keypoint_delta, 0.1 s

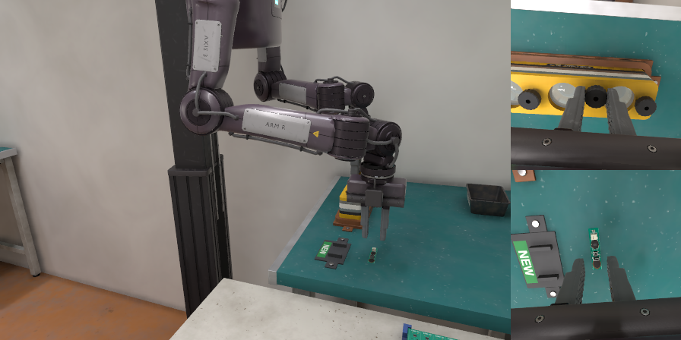R 233 390 732, 0 100 0, 92 0 -40, 25. L 267 345 1029, 0 100 0, 43 -1 90, 24. Base. Camera 446, -2 31 95, 100 5 0

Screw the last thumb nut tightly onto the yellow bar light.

R499506499 L503500499497500491505499508 B500500500
